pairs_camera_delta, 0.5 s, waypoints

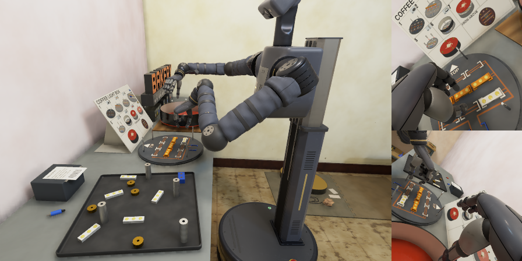R -128 -214 1328, -15 99 -5, -30 -9 -95, 96, tips 15 -12 123, 21 106 124, 4 106 125, -13 107 122, -28 104 102. L -64 -25 1097, -2 93 38, 99 7 -12, 15, tips 15 -26 124, 15 -68 125, 6 -44 74, -10 -40 66, -21 -39 58. Base. Camera 504, 0 -93 -37

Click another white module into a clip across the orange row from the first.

R: position x=+0 y=+1 z=-1 rotation rx=+0.1 ry=+0.0 rz=+0.0 thumb thumb_x=+0 thumb_y=+0 thumb_z=+0 index index_x=+0 index_y=+0 index_z=+0 middle middle_x=+0 middle_y=+0 middle_z=+0 ring ring_x=+0 ring_y=+0 ring_z=+0 little little_x=+0 little_y=+0 little_z=+0 | L: position x=-31 y=+63 z=-174 rotation rx=+0.1 ry=+3.6 rz=+1.0 grip=+1 thumb thumb_x=+0 thumb_y=+1 thumb_z=+1 index index_x=+0 index_y=+0 index_z=+0 middle middle_x=+0 middle_y=+0 middle_z=+0 ring ring_x=+0 ring_y=+0 ring_z=+0 little little_x=+0 little_y=+0 little_z=+1 | base forward=+0 left=+0 turn_left=+0.0
